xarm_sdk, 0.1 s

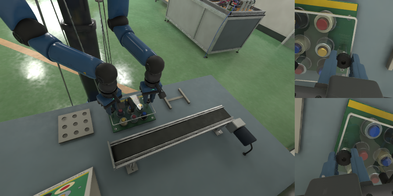R 349 110 74, -1 -1 -100, -57 82 0, 26. L 322 300 74, 0 0 -100, -6 100 0, 26. Base. Camera 729 117 614, -59 26 -76, 27 96 12
right.set_servo_cartesian([348.7, 110.0, 74.5, 179.9, -0.6, -145.3])
right.set_gripper_position(237)
left.set_servo_cartesian([322.4, 299.7, 74.2, 179.9, -0.2, -176.6])
left.set_gripper_position(238)
base.move(0.0, 0.0, 0.0)

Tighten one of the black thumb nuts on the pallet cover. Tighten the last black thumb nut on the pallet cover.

right.set_servo_cartesian([348.8, 110.0, 74.2, 179.9, -0.6, -154.3])
right.set_gripper_position(165)
left.set_servo_cartesian([322.5, 299.7, 73.9, 179.9, -0.2, -185.6])
left.set_gripper_position(166)
base.move(0.1, -0.1, 0.0)
